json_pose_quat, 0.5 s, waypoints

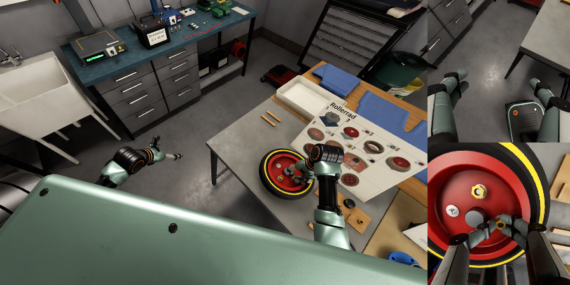R 434 -297 90, 0 0 -100, -37 -93 0, 5, tips 0 -12 145, 12 10 146, -12 10 146. L 403 300 151, 60 -11 -79, -18 -98 0, 107, tips 0 63 145, 12 -61 147, -12 -62 147. Base. Camera 118 16 797, 50 12 -86, 23 -97 0
{"right": {"position": [0.434, -0.297, 0.090], "rotation": [0.000, 0.982, -0.188, 0.000], "gripper": 0.005, "thumb": [0.000, -0.012, 0.145], "index": [0.012, 0.010, 0.146], "middle": [-0.012, 0.010, 0.146]}, "left": {"position": [0.403, 0.300, 0.151], "rotation": [0.030, 0.942, -0.083, 0.324], "gripper": 0.107, "thumb": [0.000, 0.063, 0.145], "index": [0.012, -0.061, 0.147], "middle": [-0.012, -0.062, 0.147]}, "base": [0.000, 0.000, 0.000]}

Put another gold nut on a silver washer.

{"right": {"position": [0.436, -0.299, 0.090], "rotation": [0.002, 0.818, -0.575, 0.000], "gripper": 0.000, "thumb": [0.000, 0.000, 0.139], "index": [0.012, 0.002, 0.144], "middle": [-0.012, 0.002, 0.143]}, "left": {"middle": [-0.012, -0.062, 0.146]}}
